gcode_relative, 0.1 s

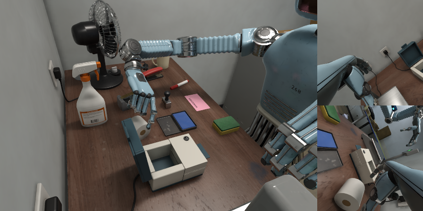R 666 -131 107, 41 11 -91, -26 97 0, 72, tips 16 23 127, 16 155 128, 7 69 81, -9 63 71, -21 60 64. L 531 293 354, 0 0 -100, -100 0 0, 108, tips 16 -23 126, 25 -155 127, 6 -155 127, -11 -156 122, -28 -156 103. Camera 815 378 572, -32 -72 -62, -93 37 5

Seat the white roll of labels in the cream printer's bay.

T1 G91 G1 X-0.3 Y-0.5 Z-7.0 A0.0 B0.0 C0.5 S56.5
T1 M100 (thumb) 0.0 2.3 -0.4
T1 M100 (index) 0.0 -1.4 0.2
